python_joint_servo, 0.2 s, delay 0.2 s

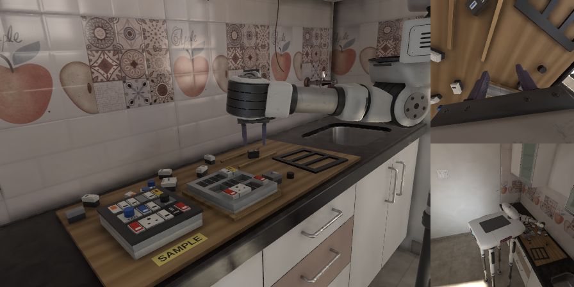R joints -46 96 84 116 81 93 -1, 664 -96 940, -1 1 -100, -94 -35 1, 57. Torso joints 621. Base. Camera 223 789 1219, 55 -79 -27, -83 -55 -7
arm.servo_j([-0.798, 1.683, 1.474, 2.024, 1.417, 1.617, -0.022])
arm.gripper.move(0.057)
torso.move(0.621)
base.move(0.000, 0.000, 0.000)

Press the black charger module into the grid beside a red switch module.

arm.servo_j([-0.486, 1.693, 1.551, 1.728, 1.442, 1.572, -0.385])
